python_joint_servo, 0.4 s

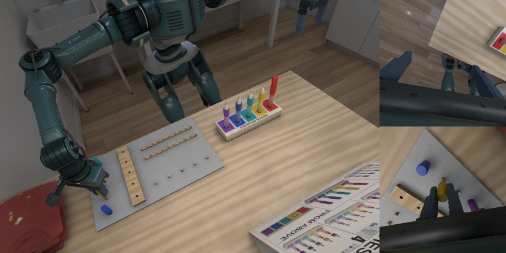R joints 103 82 -118 74 -84 76 -140, 393 -602 62, 0 -1 -100, -75 -66 1, 18. L joints 102 54 -86 98 -81 103 -135, 463 278 244, 0 0 -100, 0 -100 0, 110. Torso joints 365. Base. Camera 829 -492 640, -57 32 -75, 62 77 -14
right.servo_j([1.789, 1.436, -2.059, 1.292, -1.472, 1.321, -2.452])
right.gripper.move(0.018)
left.servo_j([1.779, 0.951, -1.495, 1.710, -1.413, 1.796, -2.360])
left.gripper.move(0.110)
torso.move(0.365)
base.move(0.000, 0.000, 0.000)

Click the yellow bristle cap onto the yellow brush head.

right.servo_j([1.843, 1.423, -1.971, 1.578, -1.534, 1.447, -2.238])
right.gripper.move(0.010)
